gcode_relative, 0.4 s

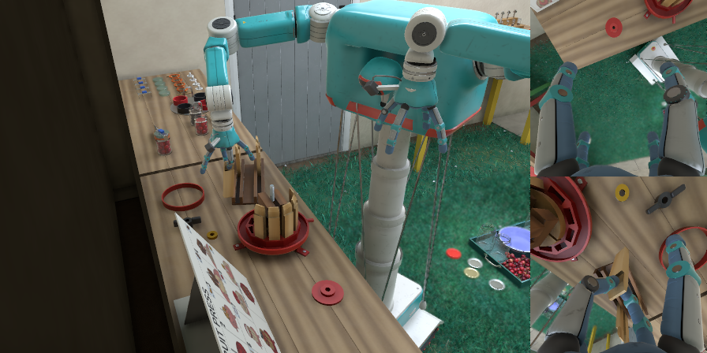R 464 -281 999, -4 0 -100, -37 -93 1, 2, tips 0 -8 122, 79 0 120, 0 8 122, -77 0 121. L 400 242 1245, 1 1 -100, 0 -100 -1, 126, tips 0 73 123, 73 0 123, 0 -73 123, -73 0 123. Base. Camera 1166 615 1664, -58 -61 -53, -71 70 -3

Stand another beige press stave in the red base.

T1 G91 G1 X66.5 Y71.1 Z0.6 A2.9 B0.4 C-42.6 S0.0
T1 M100 (index) -1.2 0.0 0.6
